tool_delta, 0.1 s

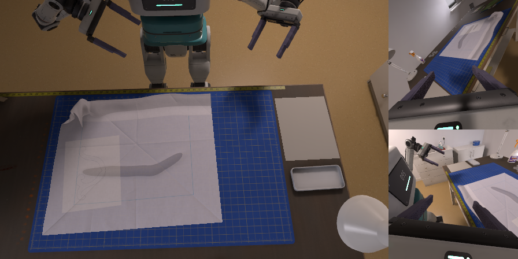R -239 814 702, 82 53 -19, -35 21 -91, 128. L 268 851 676, -46 42 -78, -67 41 61, 120. Camera 1947, 0 92 38, 100 0 0

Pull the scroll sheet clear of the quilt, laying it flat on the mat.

R490526499490499509493 L502505528497502524494
